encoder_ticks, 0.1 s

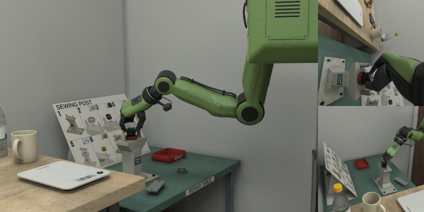R joints 2 17 112 -67 -25, 519 -303 979, 21 -52 -83, 94 34 2, 15, tips 15 26 124, 16 68 125, 7 44 66, -10 41 58. Torso joints 840. Base. Camera 161 1093 1265, 18 -97 -14, -98 -18 -2
2076,2246,3320,1285,1767,15,15,26,124,16,68,125,7,44,66,-10,41,58,840,0,0,2048

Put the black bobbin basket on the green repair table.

2090,2251,3345,1244,1772,0,16,38,122,17,56,123,7,44,64,-10,41,58,840,0,0,2048
